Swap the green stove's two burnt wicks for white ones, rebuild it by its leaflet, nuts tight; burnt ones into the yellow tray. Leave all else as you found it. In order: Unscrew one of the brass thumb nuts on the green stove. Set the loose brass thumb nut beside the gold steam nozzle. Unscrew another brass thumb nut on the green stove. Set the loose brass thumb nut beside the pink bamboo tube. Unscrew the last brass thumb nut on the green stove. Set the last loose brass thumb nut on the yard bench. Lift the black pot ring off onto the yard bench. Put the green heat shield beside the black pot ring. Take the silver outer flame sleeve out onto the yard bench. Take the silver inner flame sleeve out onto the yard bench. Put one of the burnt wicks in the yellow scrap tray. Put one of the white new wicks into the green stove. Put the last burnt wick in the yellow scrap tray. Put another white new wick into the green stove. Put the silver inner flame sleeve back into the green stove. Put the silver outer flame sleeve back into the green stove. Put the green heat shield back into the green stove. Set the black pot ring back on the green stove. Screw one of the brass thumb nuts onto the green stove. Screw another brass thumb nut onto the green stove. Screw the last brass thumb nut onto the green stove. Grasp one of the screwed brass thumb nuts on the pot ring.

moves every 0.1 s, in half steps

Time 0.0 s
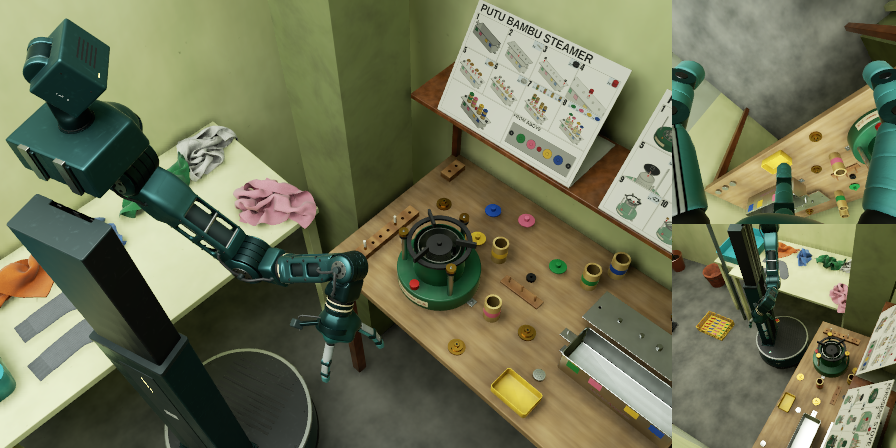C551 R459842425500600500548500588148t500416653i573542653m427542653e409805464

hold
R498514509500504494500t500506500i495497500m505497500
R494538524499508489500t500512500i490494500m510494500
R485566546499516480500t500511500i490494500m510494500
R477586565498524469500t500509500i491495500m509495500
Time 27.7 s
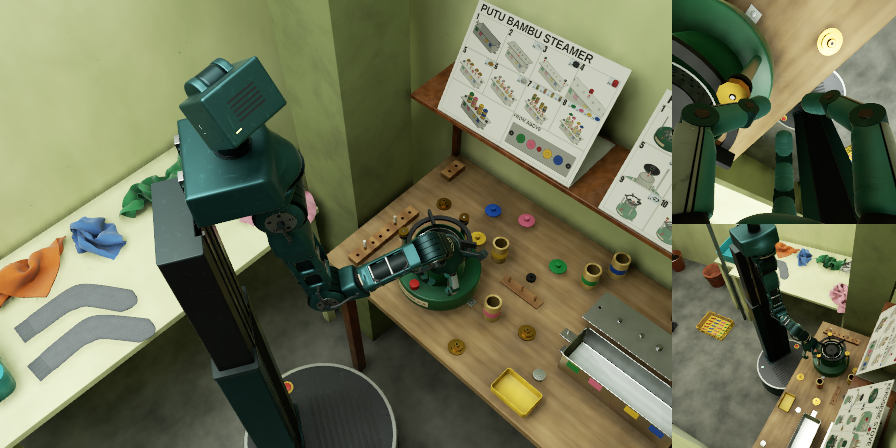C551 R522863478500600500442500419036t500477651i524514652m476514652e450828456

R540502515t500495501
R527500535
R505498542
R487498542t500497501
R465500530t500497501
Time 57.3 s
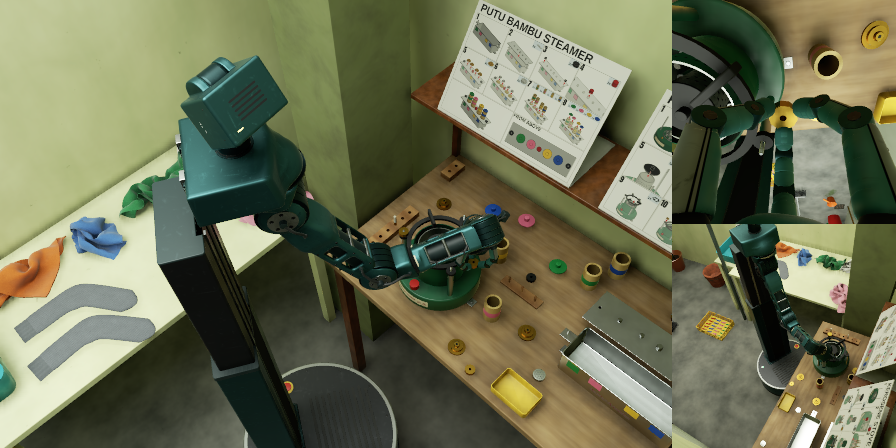C551 R543865490500600501504501400020t500482652i516509651m484509651e480817462

R505598432499538501500i477486485m524484484
R498606442499532499500i477486485m524484484
R493610451500528497500i477486485m524484484
R491614459499524499500i477486485m524484484
R491614465499522499500i477486485m524484484
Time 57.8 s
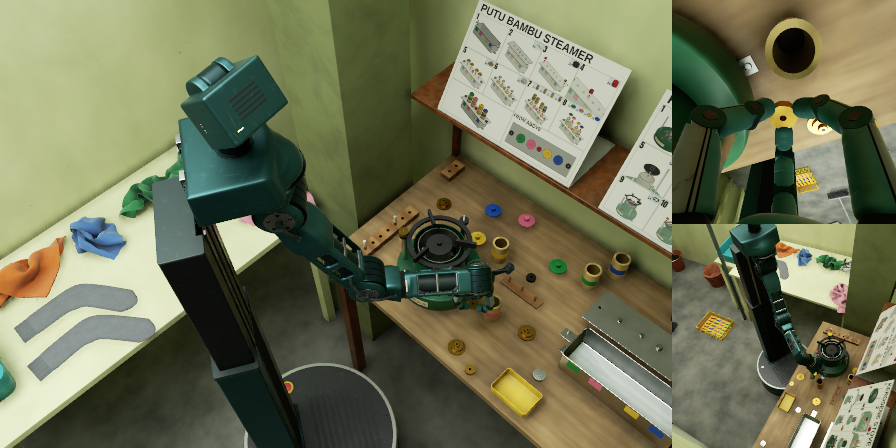C551 R542890477499600500479500402020t500482651i516509651m484509651e474820456

R496598478499518499500i477486485m524484484
R499576489500514497500i477485485m523484484
R501548499500510497500i477485485m523483484
R500528500500508497500i478485485m523483484
R500512500i478485485m523483484
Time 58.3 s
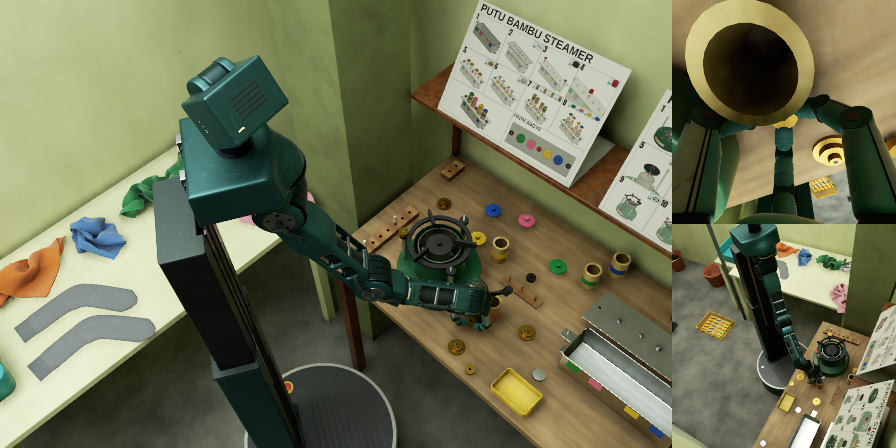C551 R541908473500600500467500406020t500482651i516509651m484509651e477819455

R499504501500500500500i478485485m523483484
Ri478485485m523483484
Ri478485485m523483484
R500500500i478485485m523483484
Ri478485485m523483484
Rt500510496i488492494m512491494
Rt500501500i499500500m501500500
R500498500t500499500i501500500m499500500
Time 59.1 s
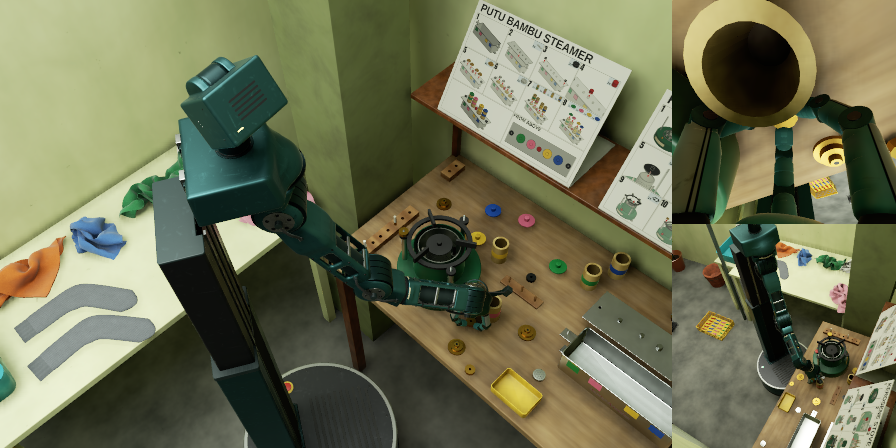C551 R541908474500600500467500406022t500481652i517510652m483510652e478818455

Rt500499500i501501500m499501500
Rt500498499i501501499m499501499
Rt500498499i502501499m498501499
R500486500t500493500i506503500m495503500
R500462500500496500500
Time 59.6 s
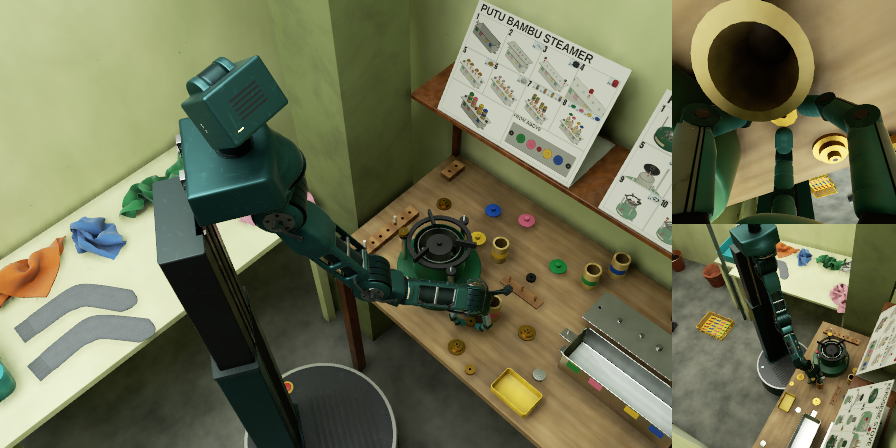C551 R541906474500600500467500405033t500475652i521512651m479512652e477819455

R497432503500494500500m496502501
R490404508i502501501
R484386515500502500500
R478380521500506500500
R476382527499508501500
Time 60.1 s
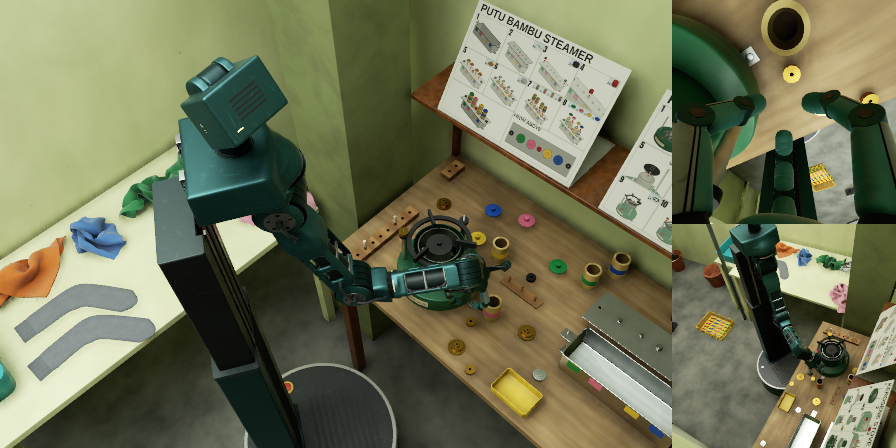C551 R538879477501600500467500406039t500472652i524514653m476514652e466823456

R471384533500510503500
R461396546500512503500
R448416561500512503500
R435438576499512501500
R425460586500512500500
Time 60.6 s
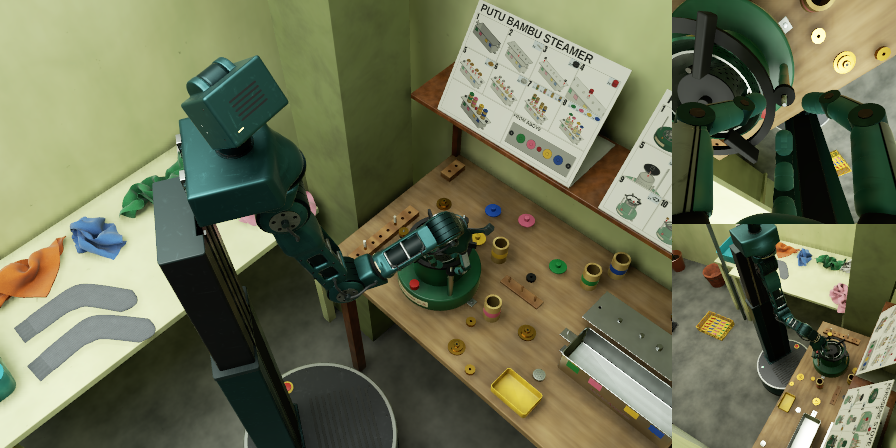C551 R525857492500600499457500410039t500472652i524514653m476514652e460825460

R419478591501510501500
R417490592501508501500
R419496591501508501500
R420502589500510500500
R432514576500510500500
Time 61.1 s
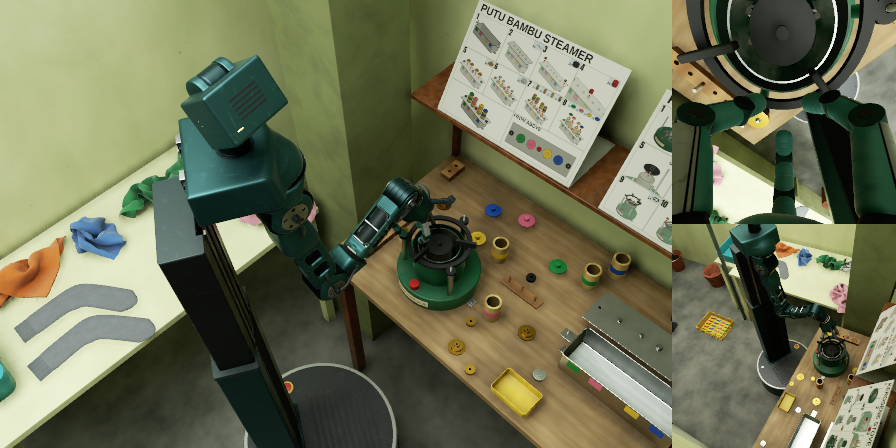C551 R506855513500600499450500413039t500472652i524514653m476514652e449827463

R451528555501508501500
R472536531501506501500
R489538512
R499528501
R501514499
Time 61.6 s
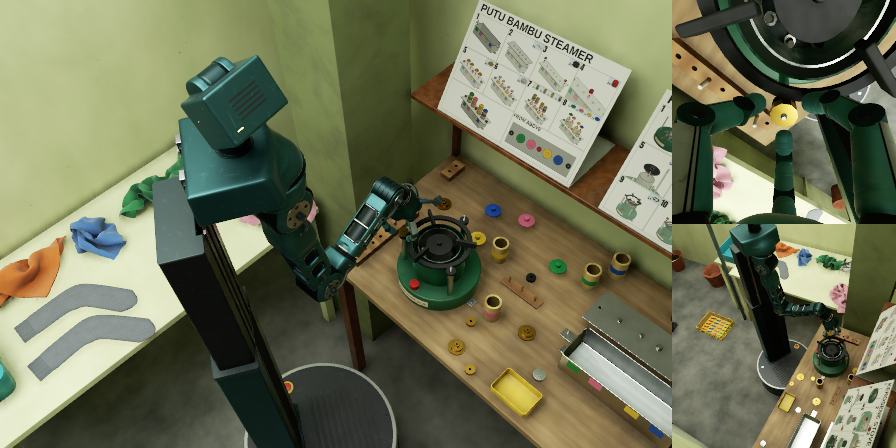C551 R498863522500600499447500415039t500472652i524514653m476514652e445828463

hold
hold
hold
hold
Rt500502500i497498500m502499500
Rt500507500i492496500m507496500
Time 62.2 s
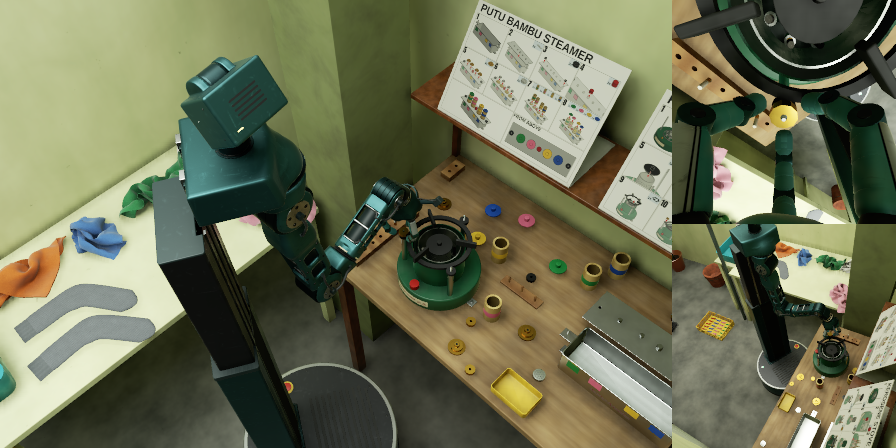C551 R499863522500600500447500415038t500472652i524514653m476514652e445828462

Rt500511500i490494500m510494500
Rt500505498i493496497m507496497
Rt500518490i476486484m524486484
Rt500532478i461477464m540477464
R501498501500496500500t500531480i463479467m538478467
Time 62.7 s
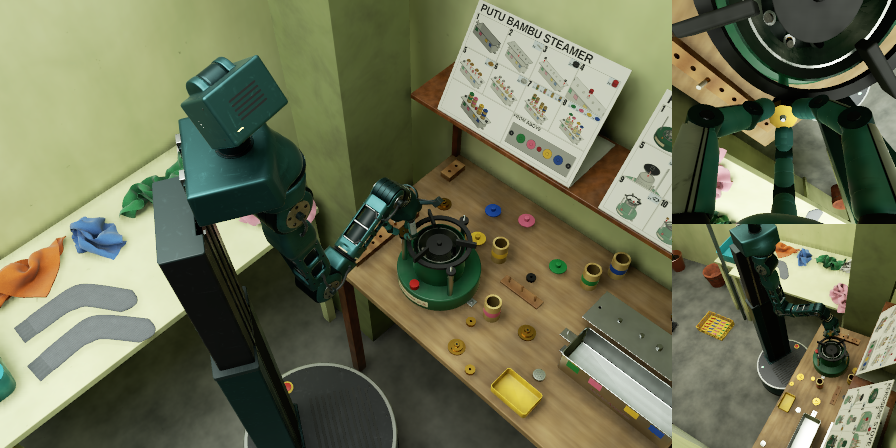C551 R498864521500600500447500415020t500481650i515509651m484509651e445828462

R501496501500474500500t500532479i462478465m539478465
R501496501500446500500t500535474i459476459m541476459
R501496501500426500500t500539470i457475452m544475452
R501496501501414501500m544475453
R501496501501410501500i457475453
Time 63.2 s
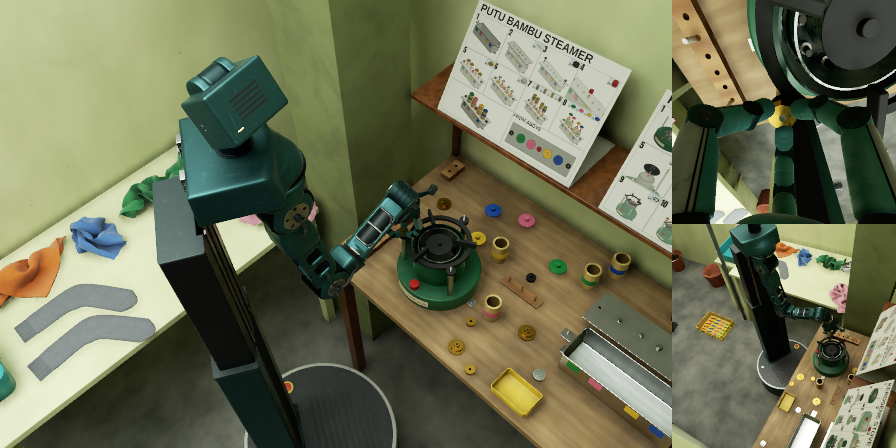C551 R499864521500600500501500400018t500481650i514508650m485509650e449827464

R500496503501410501500t500540468i456474449m545474450
R500496503500418500500
R499496501500430500500
R499496501500458500500
hold
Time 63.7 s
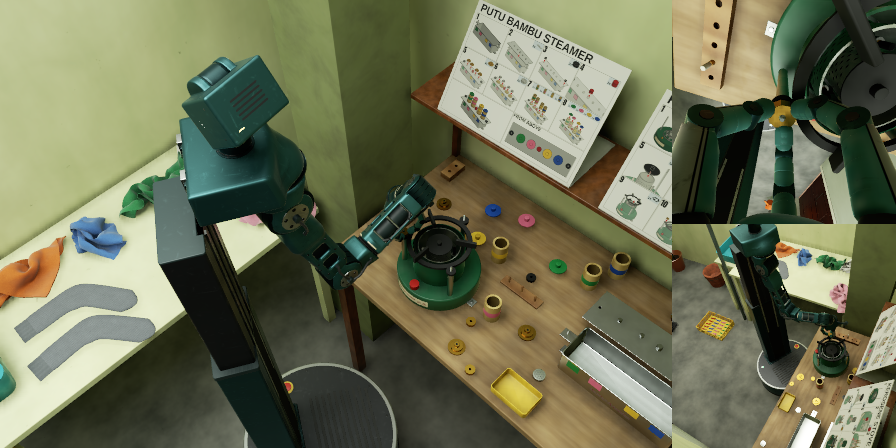C551 R499864521500600500555500417018t500481650i514508650m485509650e457825469

Rt500537473i459475457m542475457
R499496501500500500500t500540468i456474450m544474450
Ri456474450m544474450
Ri456474450m544473450
Rt500533478i463478466m537477466
Rt500512494i485491491m515491491
R499494501t500499500i500500501m500500501
Rt500499500i501500500m499500500
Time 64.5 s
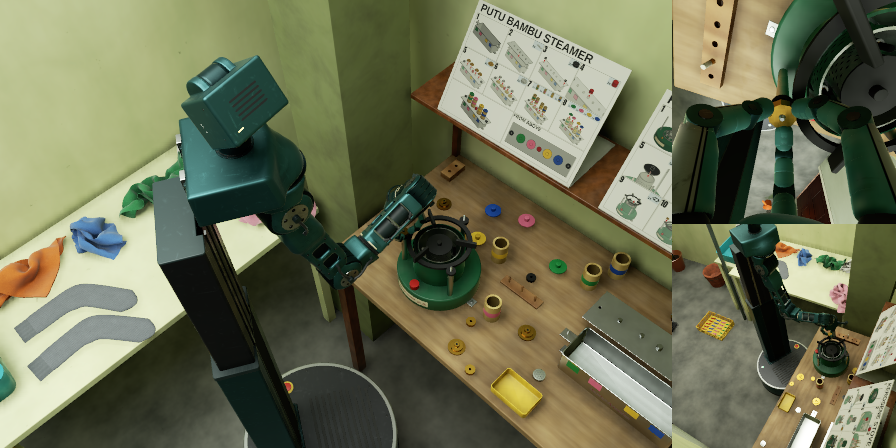C551 R499864521500600500556500417020t500480650i515509651m484509651e457825469

R500496500t500499499i501500499m499500499
R505498491t500498500i501500499m500500499
R507498480t500496500i502501499m498501499
R498500469t500497500
R491502459
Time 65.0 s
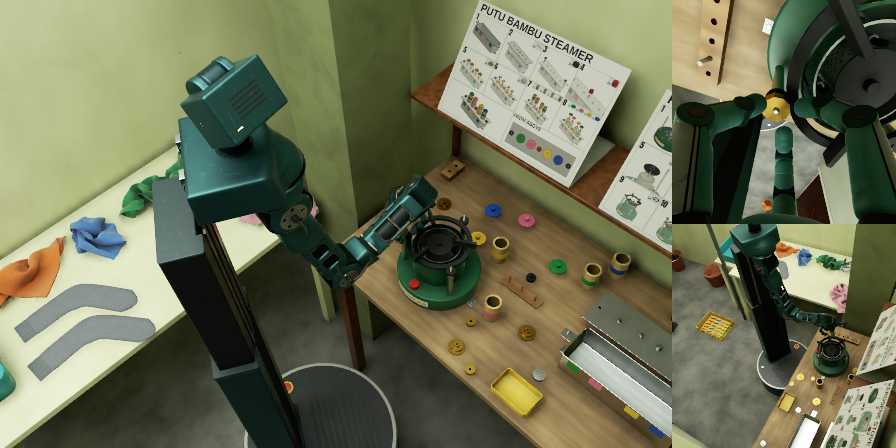C551 R499862519501600501556500417031t500471652i518510651m481511651e457825468

R500502455
R519504455t500506498
R537504471t500507498
R548504492t500507498
R541502518t500502500i502501501m499501501
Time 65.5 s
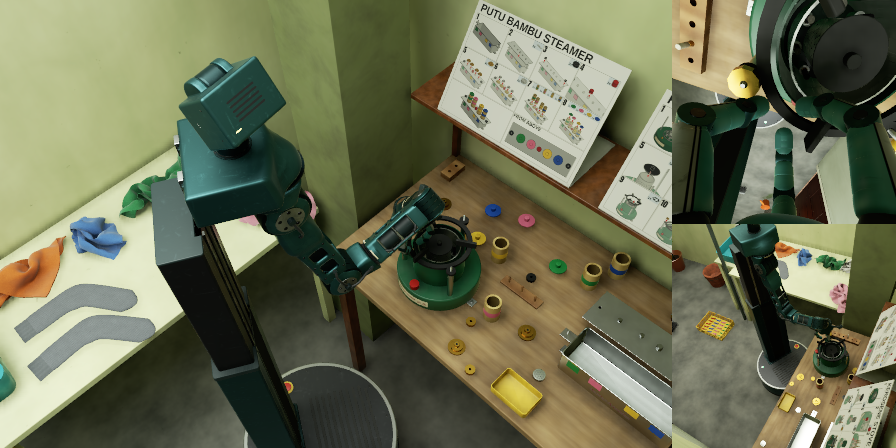C551 R504863511500600501556500417029t500476650i519511651m480512651e459825466

R523502534t500498501i504503501m497502501
R498500541t500496502i505503501
R477498538t500496502i504502501m497502501
R463498523
R453502504t500494503
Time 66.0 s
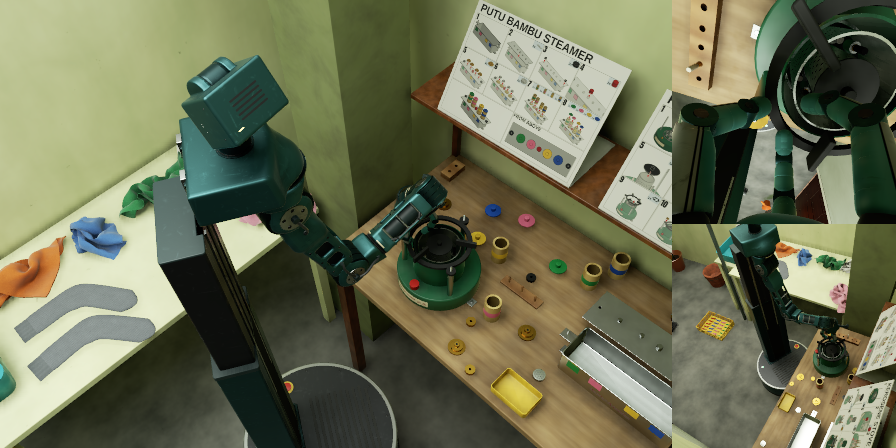C551 R505862520501600501555500417035t500477650i523514652m476514652e461824470

R455504478t500493503
R467506459t500495502
R492508449t500497501
R517508454
R538504472t500503500
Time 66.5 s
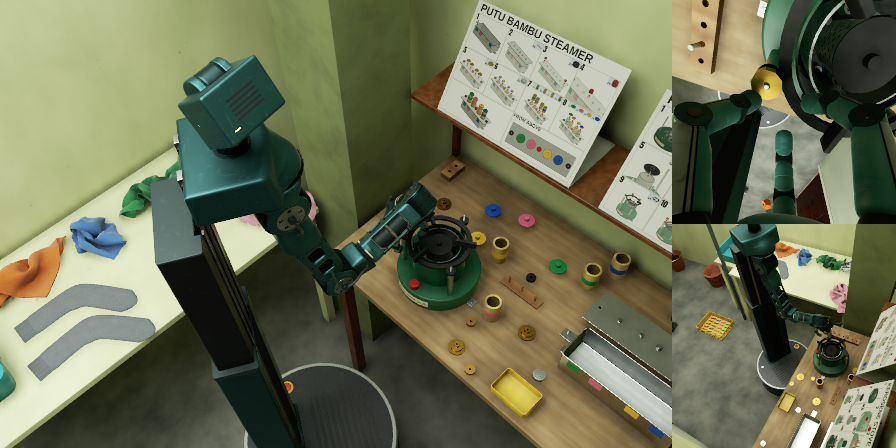C551 R498863513500600501556500417042t500467654i524514652m476514652e455826465

R549502493t500505499
R546500520t500505499
R532500539
R502502545
R478500539
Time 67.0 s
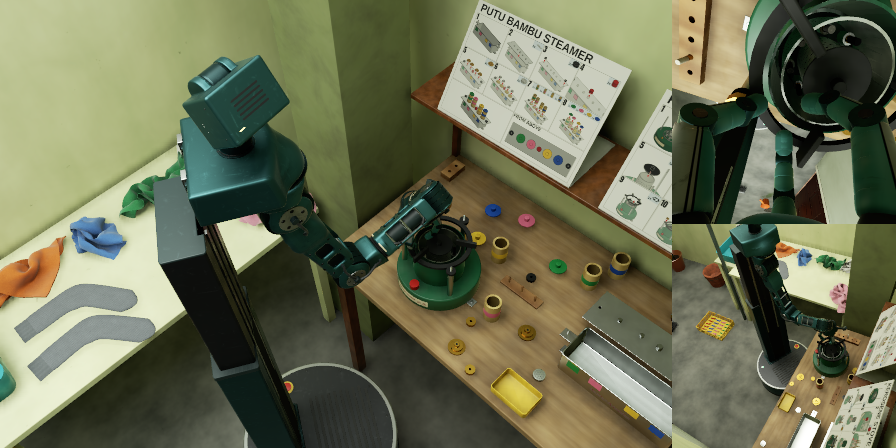C551 R507863516500600500555500417037t500474652i524514652m476514652e462823469

R462498522500500500500
R453498501t500496501
R456502477t500496500
R469504459t500499500
R495502452t500502499
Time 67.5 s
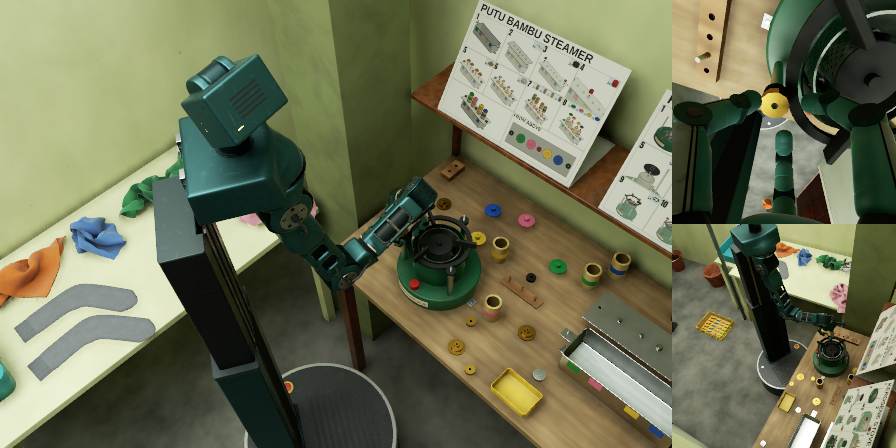C551 R498863517500600500555500417042t500467653i524514652m476514652e456825467

R517500454t500505499
R538500472t500506498
R549500493t500507498
R545500519t500506499
R529500537t500501500
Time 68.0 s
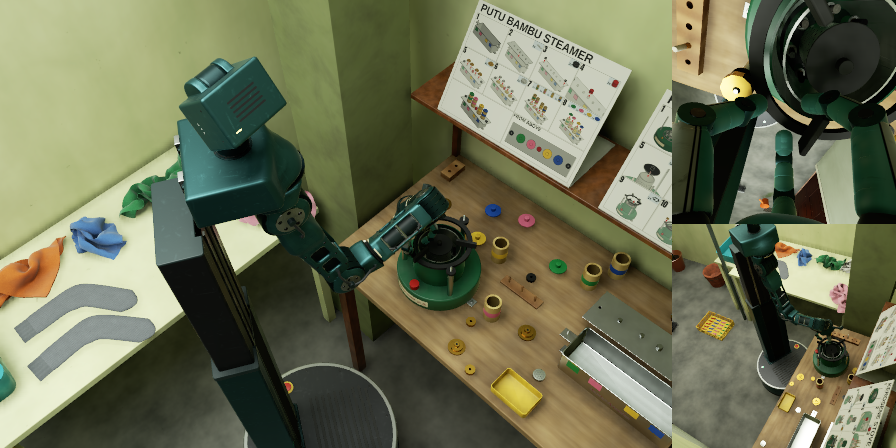C551 R506863512500600500556500417037t500474651i524514652m476514652e460824467

R502500542t500499501
R479498538t500497501
R462498522t500496501
R453500501t500494502
R456504477t500494502
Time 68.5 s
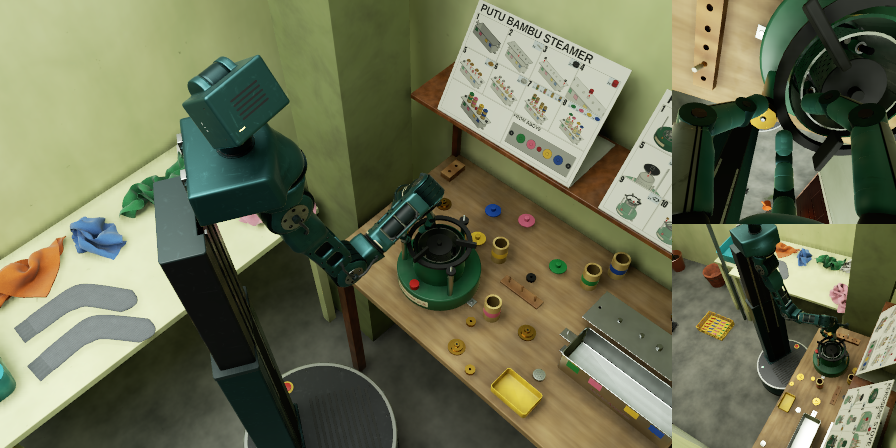C551 R502862520501600501555500417038t500472652i524514652m476514652e459824469

R468506458t500497501
R495502452
R519500455t500504499
R538500472t500505499
R548500492t500507498
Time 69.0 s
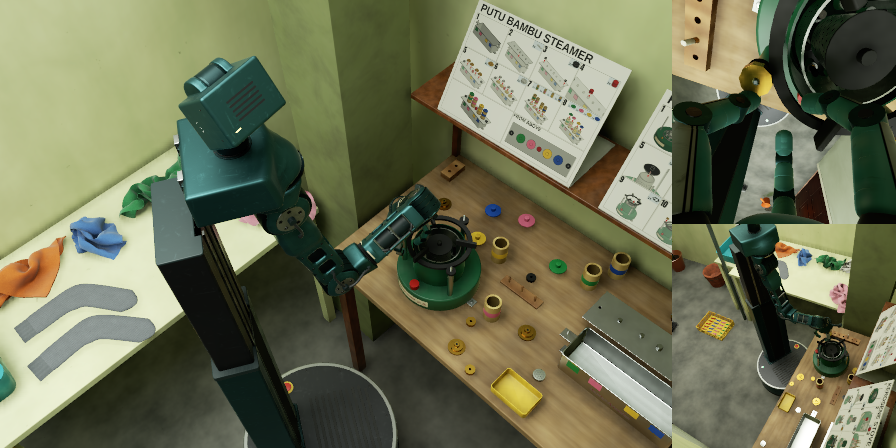C551 R500863511500600500556500417042t500466654i524514652m476514652e457826465

R546500520t500506498
R531502541
R504502544
R479498538t500498501
R460498521t500496501
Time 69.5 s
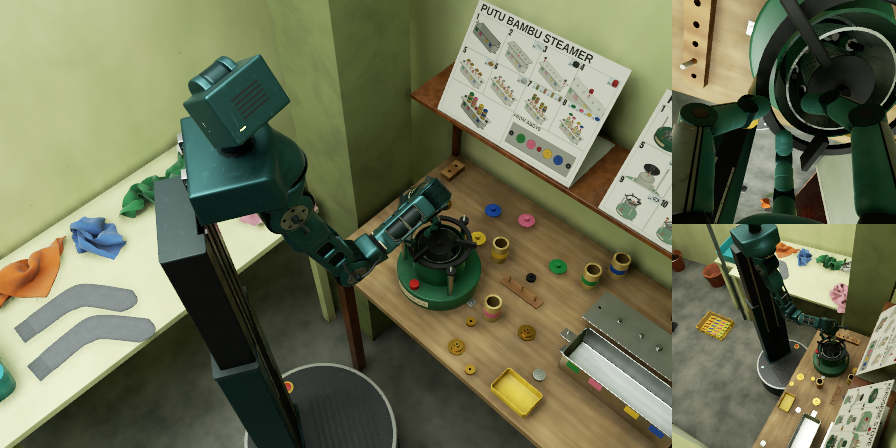C551 R506863519500600500555500417035t500477650i524514652m476514652e462823470

R452500505t500494502
R463502494t500494502
R481502491t500499501
hold
Rt500502500
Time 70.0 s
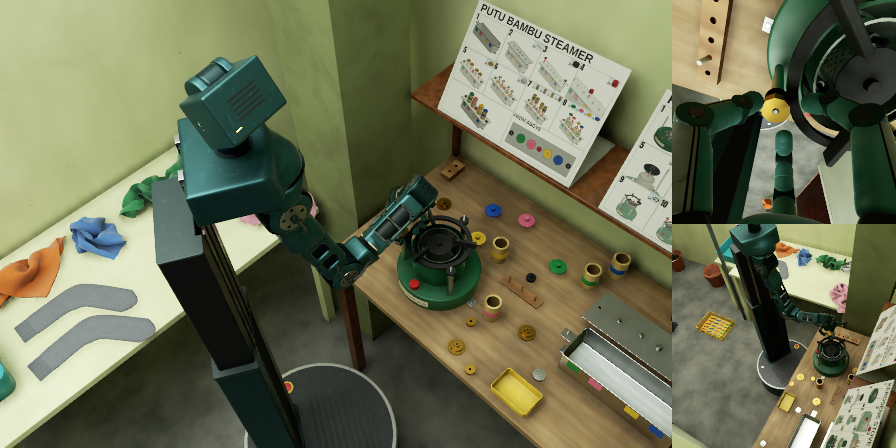C551 R499863519500600500555500417040t500469653i524514652m476514652e458825469

hold
Rt500503499
R501502501t500503499
R501502501t500503499
Rt500503499
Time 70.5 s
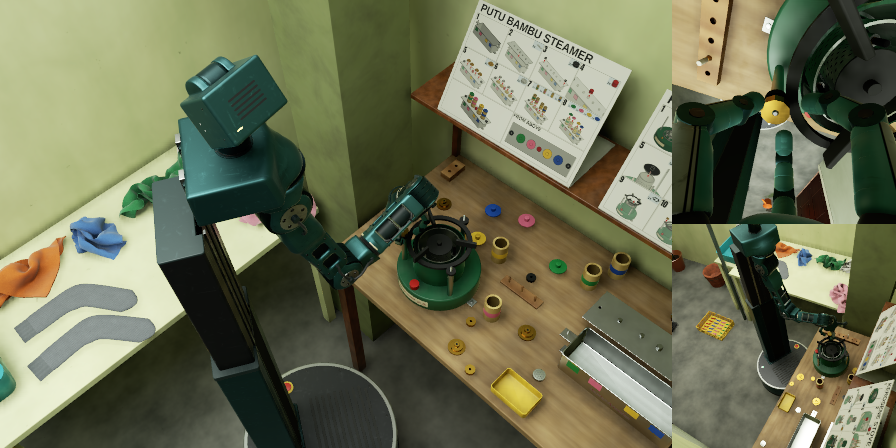C551 R500863520500600500556500417039t500471653i524514652m476514652e458825469

Rt500503499
hold
Rt500503499
R498500490
R490500472t500503499
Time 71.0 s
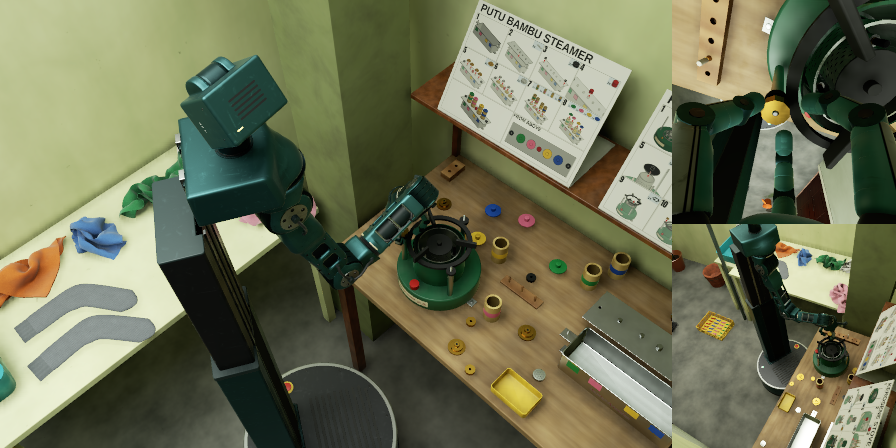C551 R500863519500600500556500417039t500470653i524514652m476514652e458825468

R494500459t500504499
R509500454
R529500462t500508498
R547500480t500509497
R549500509t500507498
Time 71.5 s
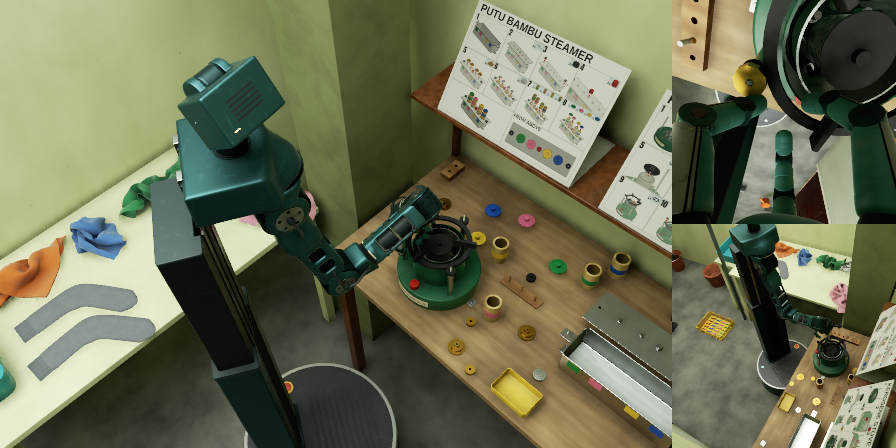C551 R503863510500600500556500417037t500475651i524514652m476514652e458825466

R536502529t500501500
R511502542t500497501
R487500542t500495501
R469498531t500496501
R457498512t500496501
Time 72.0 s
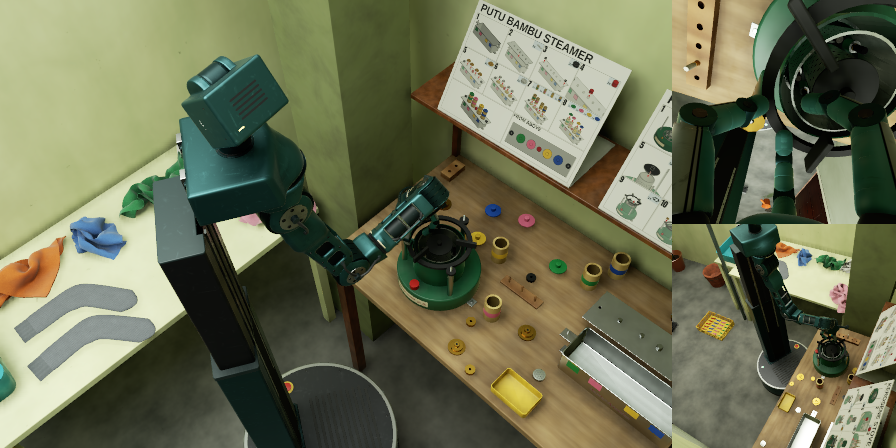C551 R506863519500600500555500417036t500475651i524514652m476514652e462823470

R456500490
R461502468t500498501
R482500454t500501500
R507500450t500503499
R530500460t500505499
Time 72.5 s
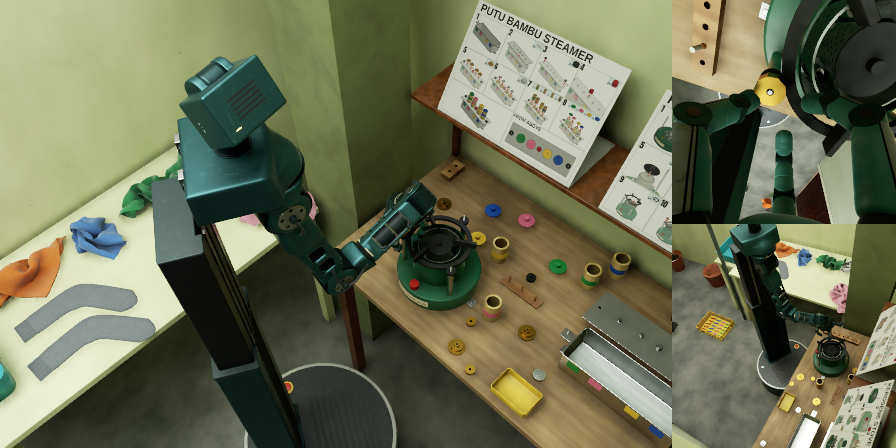C551 R499863513500600500556500417042t500466654i524514652m476514652e455826465

R550502477
R555500504t500507498
R546500536t500503499
R516500554t500499500
R485500559
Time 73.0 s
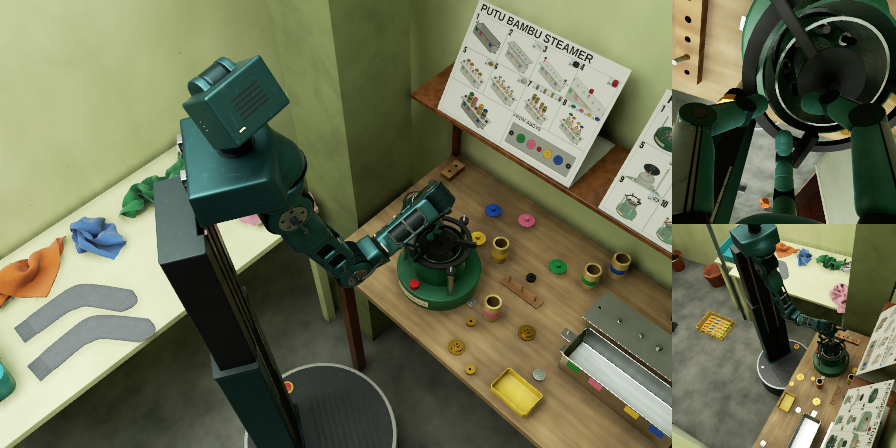C551 R509863516500600500556500417037t500474652i524514652m476514652e463823470

R462498539
R453498504
R458500475
R468500463
R488500457
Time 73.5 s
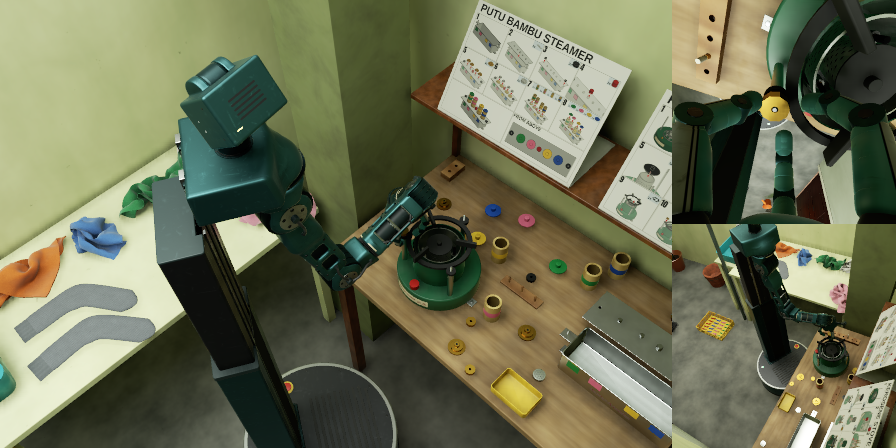C551 R499863518500600500556500417041t500468653i524514652m476514652e456825467

R509500454t500504499
R532500461t500506499
R551500476t500507498
R555500504t500506498
R546500536
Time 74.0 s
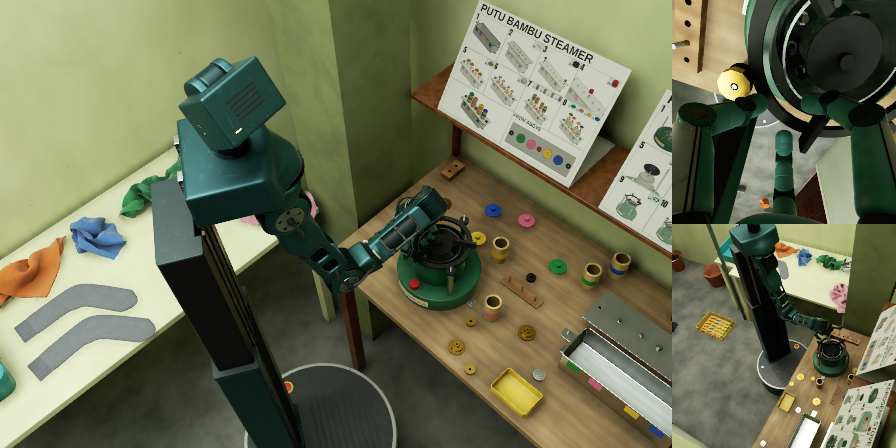C551 R506863511500600500556500417037t500474652i524514652m476514652e460825466

R519500554t500499500
R486500560t500498501
R462500539
R453498504
R458498475t500499500
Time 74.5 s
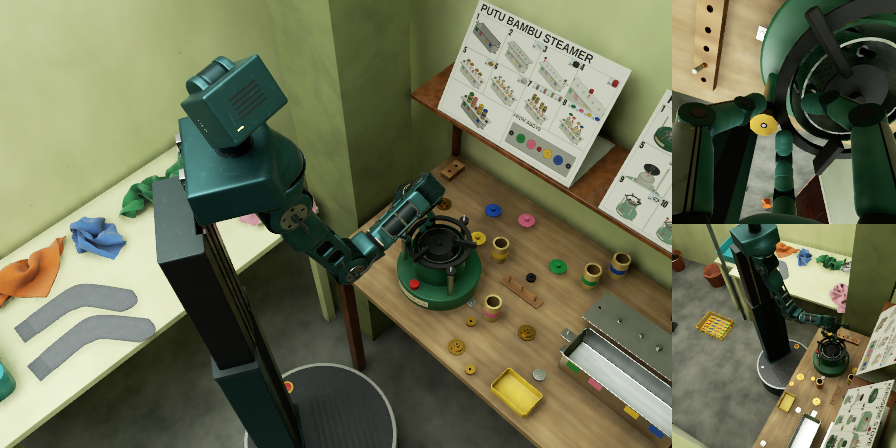C551 R503863521500600499555499417038t500472652i524514652m476514652e460824470

R468500463
R488500457
R507500453t500505499
R530500460t500506499
R551500476t500507498
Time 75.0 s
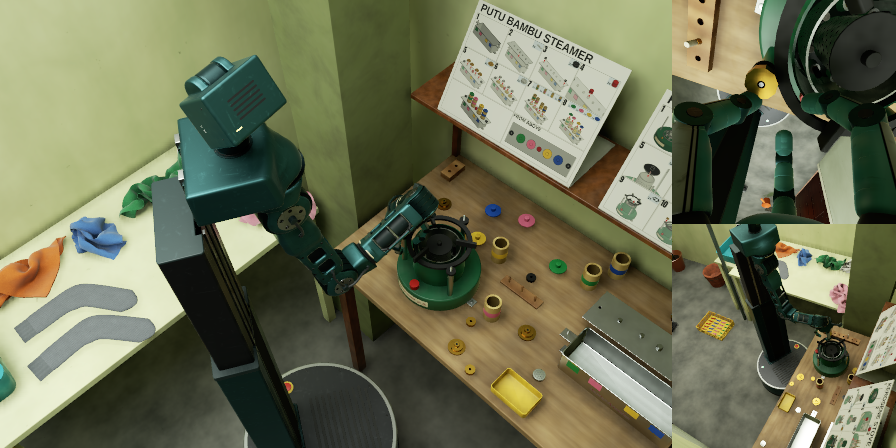C551 R500863511500600500556500417040t500470653i524514652m476514652e456826465

R554500506t500505499
R542500535t500501500
R516500554t500498500
R485500559
R462498539t500498500
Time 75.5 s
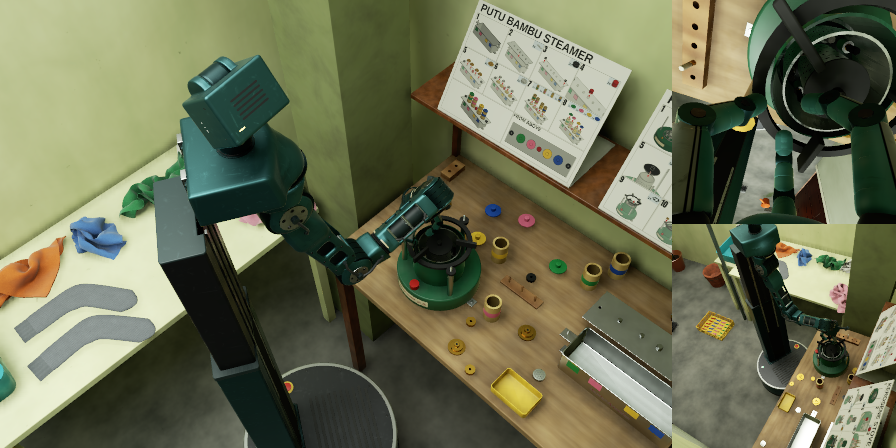C551 R508863518500600500556500417038t500473652i524514652m476514652e463823471

R453498504
R461500489
R472500502
R486500512
hold
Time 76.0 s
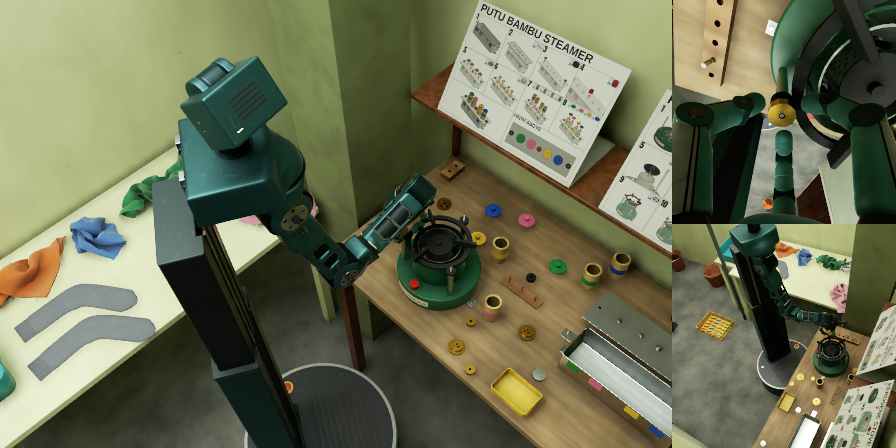C551 R499863521500600500555500417039t500471652i524514652m476514652e458825469

R499502504
hold
hold
hold
hold
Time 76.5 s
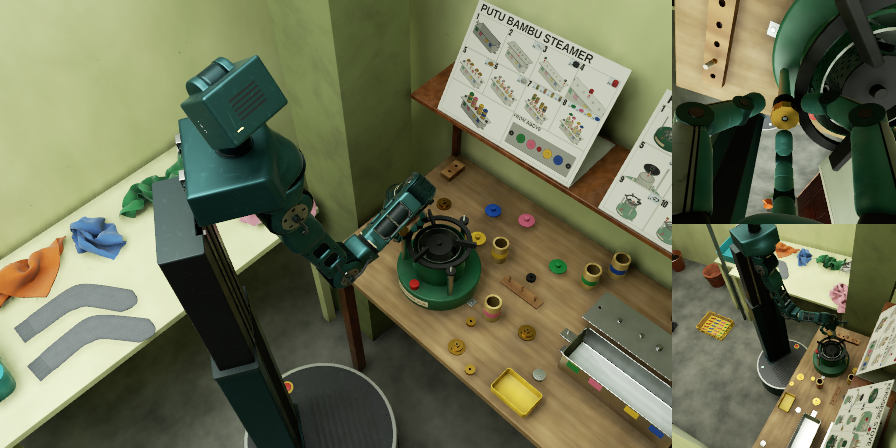C551 R498863522500600500556500417039t500471652i524514652m476514652e458825470

R501498499
hold
hold
hold
Rt500505500i496498500m504498500
Rt500510500i491495500m509495500
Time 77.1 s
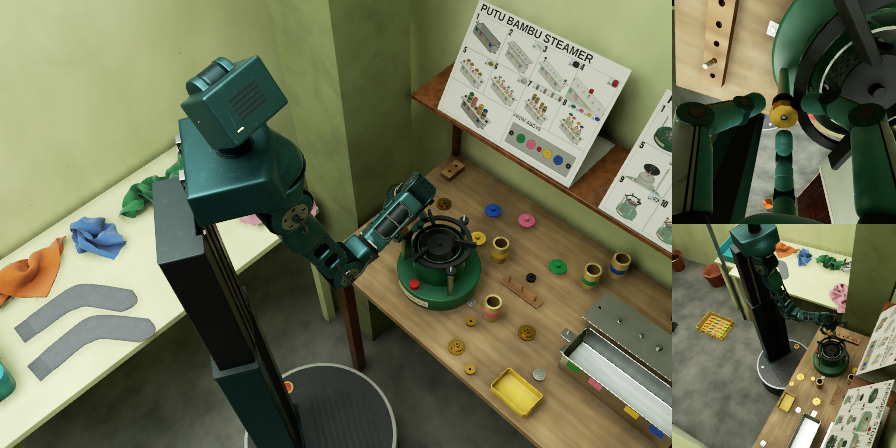C551 R498863522500600500555500417037t500473652i523513652m477513652e458825469

Rt500511500i491495500m509495500
Rt500502499i496498498m504498498
Rt500508496i489493494m512493494
Rt500516492i479488487m521488487
Rt500519490i476486485m524486484
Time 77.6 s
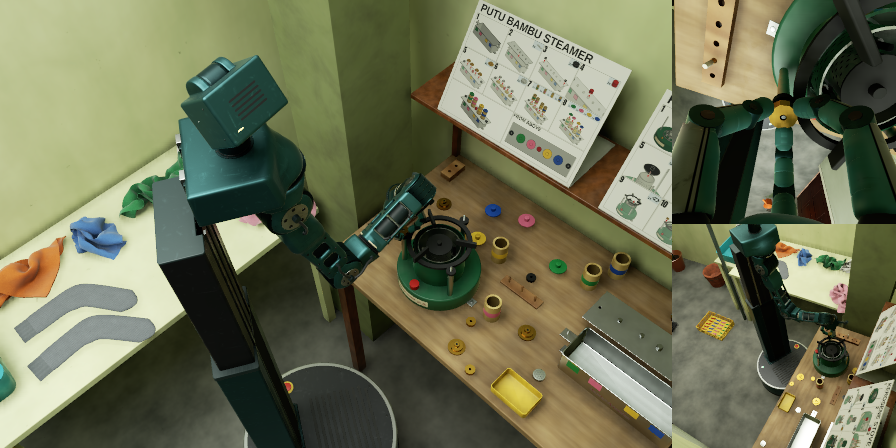C551 R499863521500600500555500417021t500480651i516509651m484509651e458825469

hold
R499500501500494500500m523487485
R499500501500482500500i478487486m522487486
R499498501500480500500
R499494501
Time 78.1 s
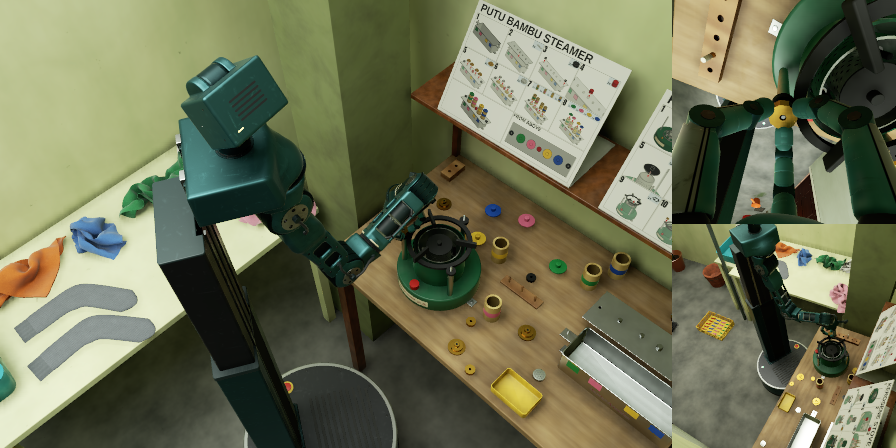C551 R499863521500600500562500421020t500481651i515509651m484509651e459824470

R499494501
hold
hold
hold
R500482500500510500500
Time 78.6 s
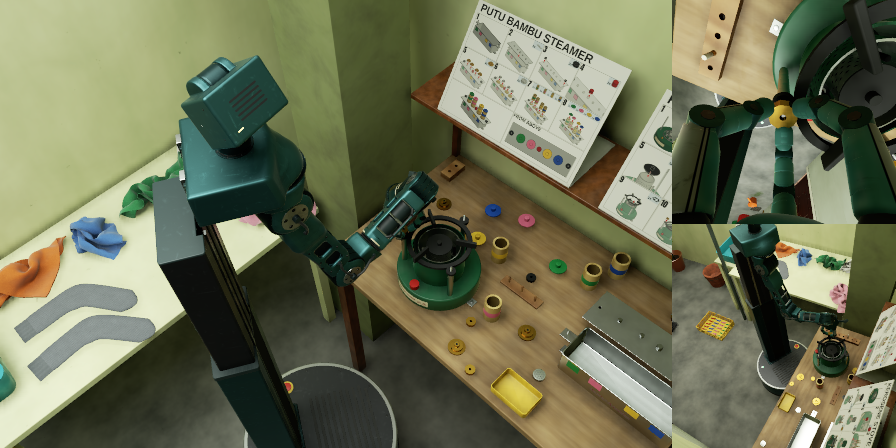C551 R498862522500600500563500423020t500481651i516509651m484509651e459824471

R500466497500520500500
R509460475500534500500
R517464448500544500500
R528476418500550500500
R537492396500550500500
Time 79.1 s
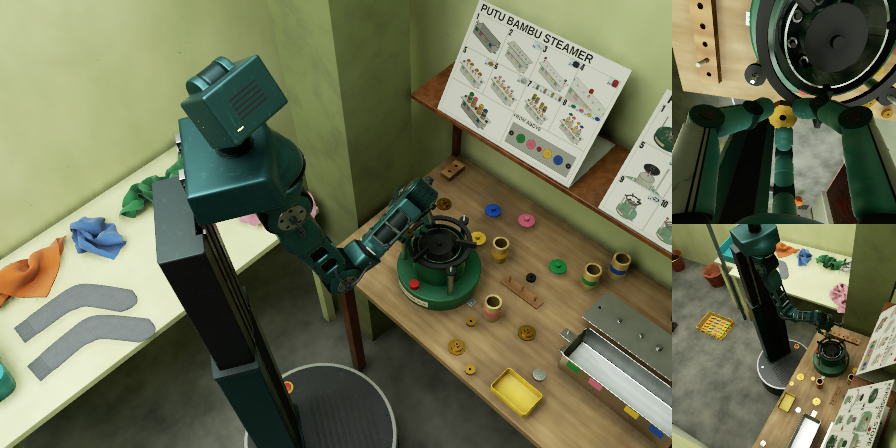C551 R503853509500600500532500405020t500481651i515509651m484509651e457825466

R538508386500548500500
R534522388500544500500
R523546400497538500500t500519490i478486486m521486486
R512572412497534500500i479486486m521486486
R506592425499532499500i479486486m521486486
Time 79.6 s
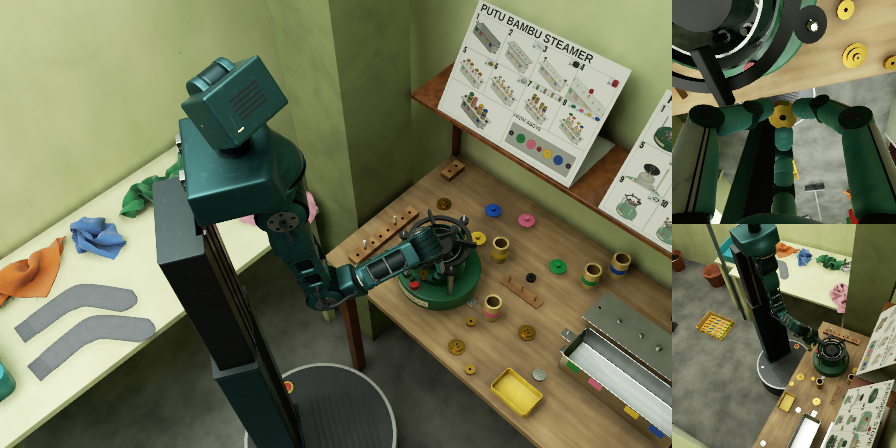C551 R509862485499600501499501400020t500481651i515509651m484509651e448828456

R502602435499530499500i479486486m521486486
R501610445499530499500i479486486m521486486
R503614452499532499500i479486486m521486486
R505616459499534499500i479486486m521486486
R504614463499534499500i479486486m521486486
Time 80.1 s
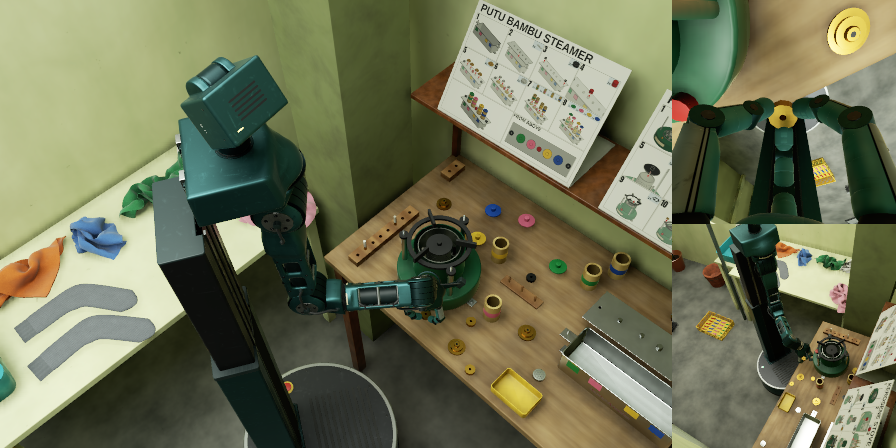C551 R510893470499600501467501406020t500481651i515509651m484509651e439829454

R503598473497530497500i479486486m521486486
R502576486497526497500i479485486m521486486
R501550496499520499500i479485486m521486487
R500530500499512499500i479485486m521486487
Ri479485486m521485487
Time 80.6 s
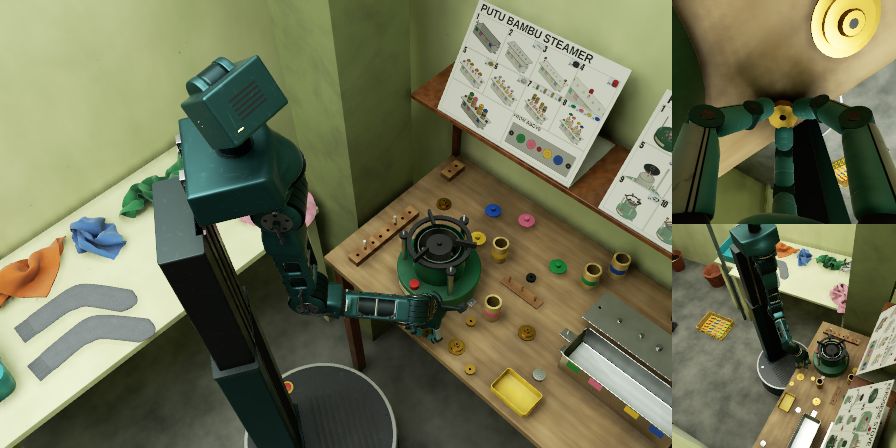C551 R510909467500600500450500413020t500481651i515509651m484509651e439829454

R499504501i479485486m521485486
Ri479485486m521485486
Ri479485486m521485486
Rt500514493i484488490m516489490
R500500500t500505498i494496497m506496497
Rt500499500i501500500m499500500
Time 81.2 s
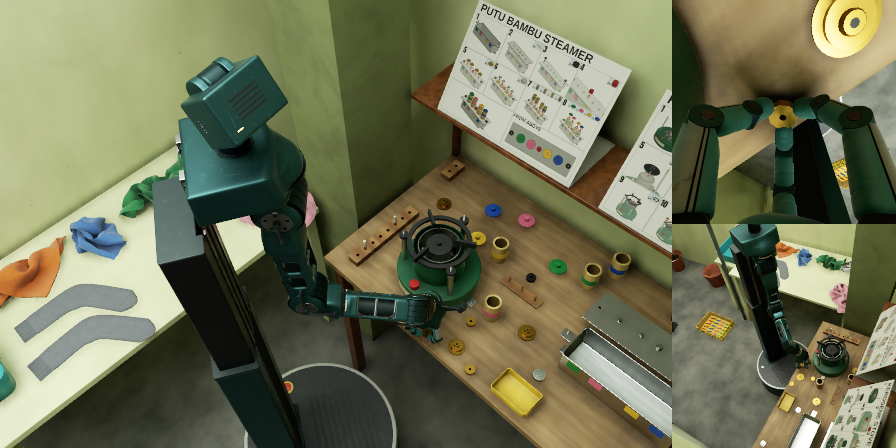C551 R510908467500600500450500413021t500480651i516509651m484509651e439829454

Rt500499500
R500500500t500498500i501501500m499501500
Rt500498500i501501500m499501500
R500496500t500494500i506503500m494503500
R500472500500504500500t500488500i512507500m489507500
R501442501500506500500t500486501i513508501m487508501
